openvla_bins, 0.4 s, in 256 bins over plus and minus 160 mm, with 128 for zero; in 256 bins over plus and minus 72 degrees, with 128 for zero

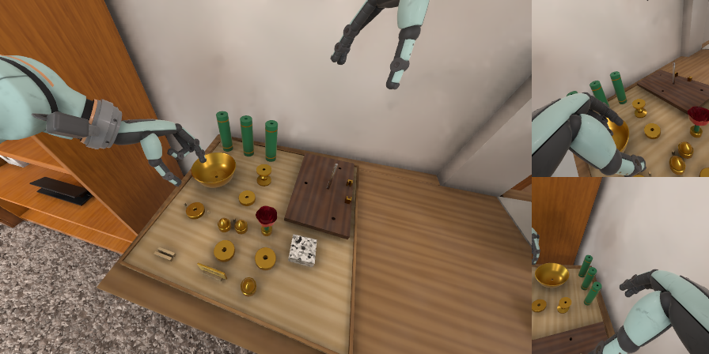R 129 -146 259, -23 73 64, -40 -67 62, 81, tips 13 -10 103, 20 89 104, 5 89 105. L -134 -16 343, 44 76 48, -48 65 -59, 33, tips 12 -8 104, 12 -70 106, 6 -37 62. Base. Head 0 21. Camera 371, 0 -68 -74

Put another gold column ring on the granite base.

128 128 128 128 128 128 234 128 137 129 128 119 129 128 123 128 135 130 133 128 127 127 115 129 130 128 129 126 128 128 128 128 128 128 128 128 128
